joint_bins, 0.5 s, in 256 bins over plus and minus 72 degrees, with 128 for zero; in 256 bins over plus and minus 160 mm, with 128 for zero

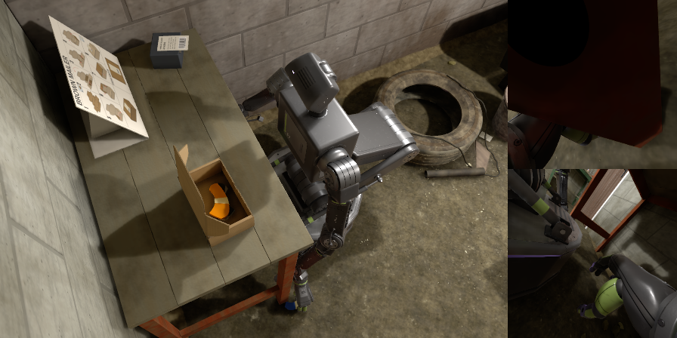R joints -36 30 13 89 105 -62 -110, 202 -297 242, 19 32 -93, 45 81 37, 70, tips 15 4 124, 24 89 125, 6 89 126, -10 40 66, -21 39 59. L joints 5 20 -44 33 -25 -47 143, 248 417 22, 5 6 -100, -17 -98 -7, 23, tips 16 -24 124, 23 -63 124, 6 -60 125, -10 -42 56, -22 -41 51. Torso joints 17. Base. Camera 559 703 1995, -19 -45 -87, -90 43 -2

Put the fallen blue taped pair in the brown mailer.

128 128 128 128 128 128 128 185 128 128 128 128 128 128 128 128 128 128 128 128 128 128 128 118 134 128 144 128 123 126 19 127 126 128 128 129 128 128 131 127 128 128 128 128 128 128 128 128 128 128
